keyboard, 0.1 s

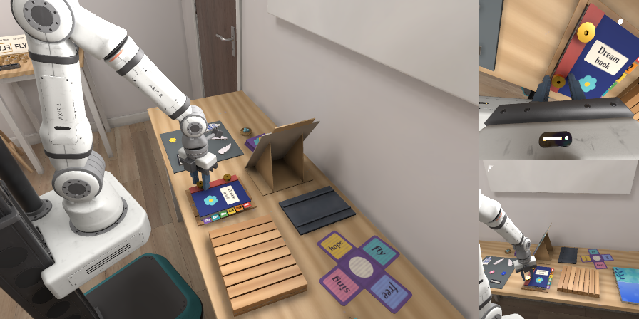R -132 621 663, 0 100 -1, 81 0 -59, 34. Base. Camera 669, -1 62 78, 100 2 0

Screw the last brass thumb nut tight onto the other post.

> r1 q12
